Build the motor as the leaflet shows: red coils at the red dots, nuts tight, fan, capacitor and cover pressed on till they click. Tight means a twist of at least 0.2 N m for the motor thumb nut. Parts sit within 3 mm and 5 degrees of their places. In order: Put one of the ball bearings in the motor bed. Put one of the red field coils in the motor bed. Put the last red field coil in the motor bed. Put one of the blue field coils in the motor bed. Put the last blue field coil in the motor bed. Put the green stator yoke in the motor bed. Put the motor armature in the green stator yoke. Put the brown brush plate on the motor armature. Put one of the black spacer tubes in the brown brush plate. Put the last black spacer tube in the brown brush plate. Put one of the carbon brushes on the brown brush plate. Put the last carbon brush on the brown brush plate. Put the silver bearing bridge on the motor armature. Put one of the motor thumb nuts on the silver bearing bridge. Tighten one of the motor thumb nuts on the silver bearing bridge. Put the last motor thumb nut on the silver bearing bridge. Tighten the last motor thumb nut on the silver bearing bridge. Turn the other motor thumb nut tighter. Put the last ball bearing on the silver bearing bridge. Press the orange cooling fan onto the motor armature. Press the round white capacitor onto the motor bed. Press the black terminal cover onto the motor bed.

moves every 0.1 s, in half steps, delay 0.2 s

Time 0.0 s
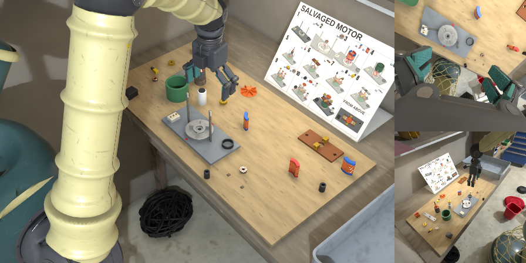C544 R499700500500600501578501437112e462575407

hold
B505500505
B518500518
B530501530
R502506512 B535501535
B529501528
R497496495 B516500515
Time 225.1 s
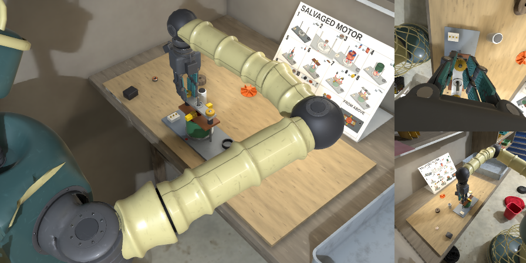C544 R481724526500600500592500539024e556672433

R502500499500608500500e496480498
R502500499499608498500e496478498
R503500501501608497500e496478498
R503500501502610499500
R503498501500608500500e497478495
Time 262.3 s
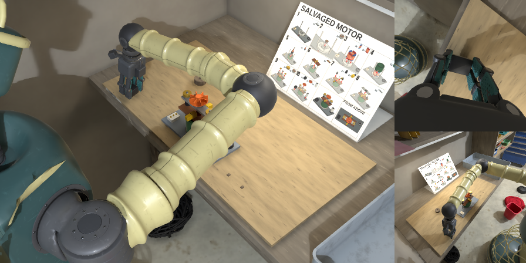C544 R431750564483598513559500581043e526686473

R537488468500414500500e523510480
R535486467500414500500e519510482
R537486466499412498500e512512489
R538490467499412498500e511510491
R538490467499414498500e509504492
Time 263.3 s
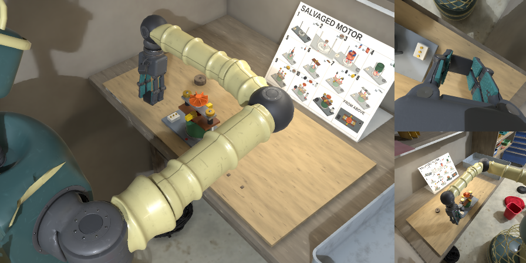C544 R451744546488598483417499556043e536691464

R537490468499414498500e511448483
R539488469500414500500e516456477
R539486469500414500500e519478475
R539492469500414500500e523492473
R536498471499422498500e523496473
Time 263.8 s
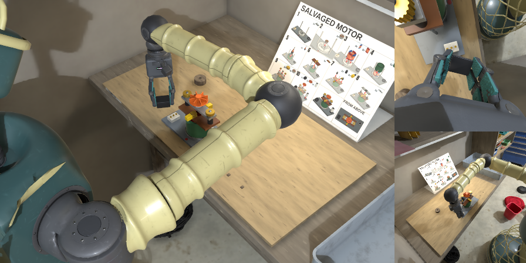C544 R462740537504598480402500479043e539683460

R521512481499452498500e517506482
R506528491e505518497
R502524499498498501500e503512498
Re500504500
hold
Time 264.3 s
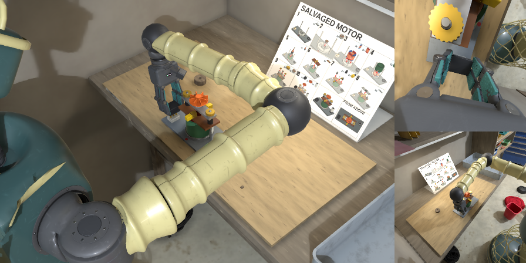C544 R468744532513598484421500438043e543684455

hold
R501510502
R503518501499500498500
R502516499
R500510500
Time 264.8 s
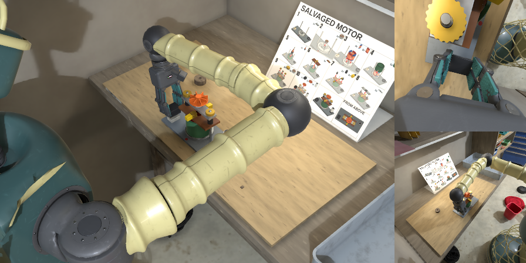C544 R468745532512598483421499438043e544685455

R500510500
R500510500
R500510500
R498512501e502510499
R498512501e499514503
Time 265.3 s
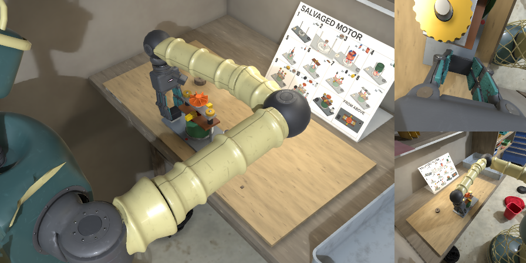C544 R468749532513598483421500438043e543686455

R500512500
R499514498
R499516498
hold
hold
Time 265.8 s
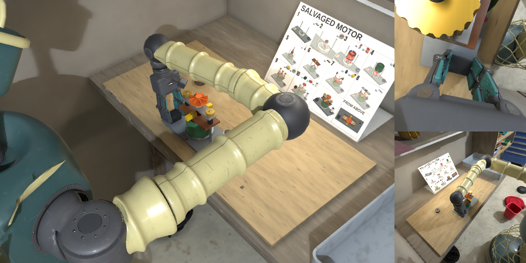C544 R468752532513598483421500438043e543688455

R500504500
R498498501
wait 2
R497496499500500500515
hold
R500498500
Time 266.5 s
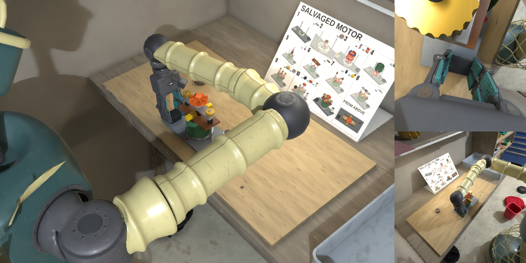C544 R468752532513598483421500438043e543688455

R500500500
hold
hold
R500482500500500500522e502496496
R500460500e501486497
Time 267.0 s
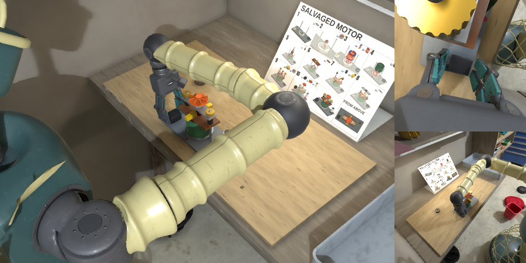C544 R468751532513598483421500438058e543688455

R500436500e497472499
R498416501e493432497
R500408500e492408491
R503402498e494420487
R509410489e501446483
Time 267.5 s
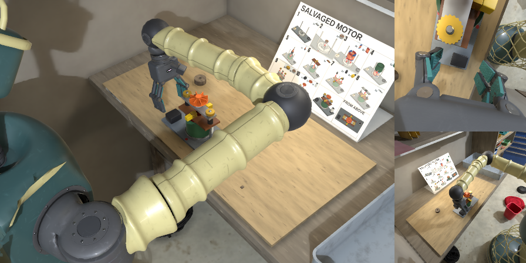C544 R468736532513598483421500438080e543680455

R516420484500504500500e508460476
R516440484501530502500e511470473
R513458484502560503500e514478471
R513470484504580502500e518480466
R515472483506588501500e521480459
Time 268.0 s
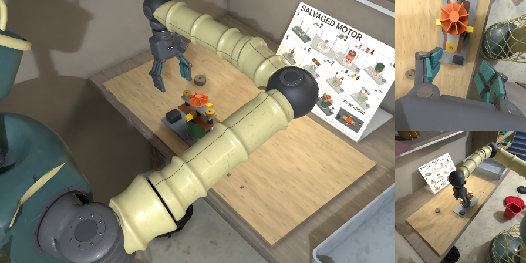C544 R471715528510598483413500451080e544665449

R517472482506588501500e524478453
R518474481504588499500e524478450
R520476479506590498500e524474446
R522480478506590498500e523476444
R522478478505588497500e520472443
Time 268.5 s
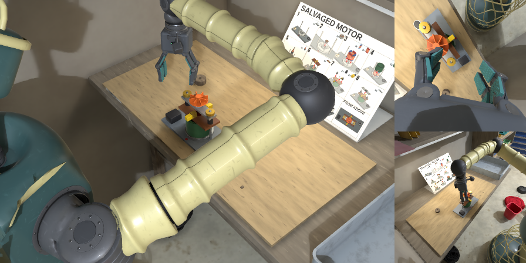C544 R476708523496599486405500530080e549659438

R522480478504590495500e517472446
R522480478504590495500e512466446
R523480477504590495500e508464447
R523478477501588494500e504464452
R522480478501588494500e500464457
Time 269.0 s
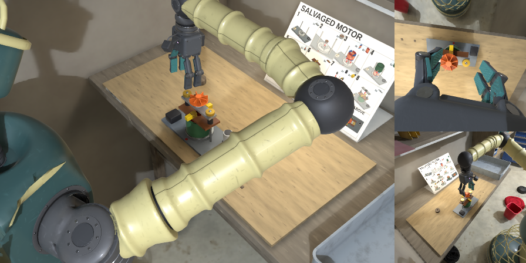C544 R481703518492600495452500588080e554651423

R522480478500588493500e498460458
R520478477498590494500e494460463
R522478476497590495500e493460464
R523482477497586495500e491464468
R518492481497570495500e493474476
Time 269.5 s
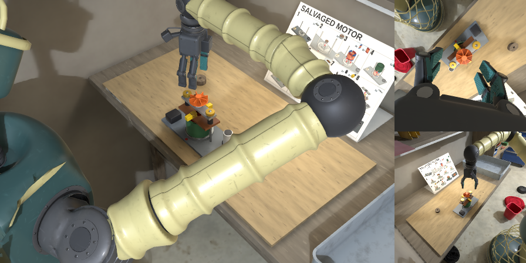C544 R488697511497600502541500591080e554641410

R514504486498550497500
R509506492499526498500
hold
hold
hold
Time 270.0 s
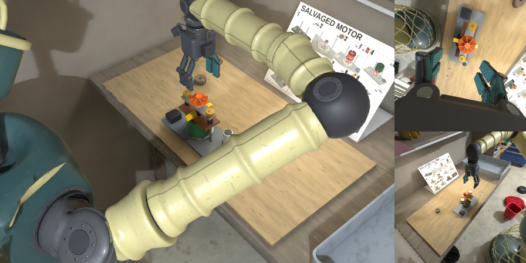C544 R492697507500600501579500561080e553635404

hold
hold
hold
hold
hold
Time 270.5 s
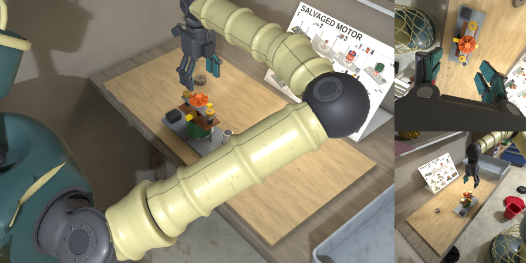C544 R492697507500600501579500562080e553635404

hold
hold
hold
hold
hold
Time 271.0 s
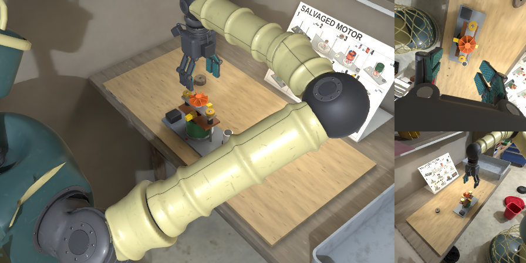C544 R492696507500600501579500562080e553635404

done
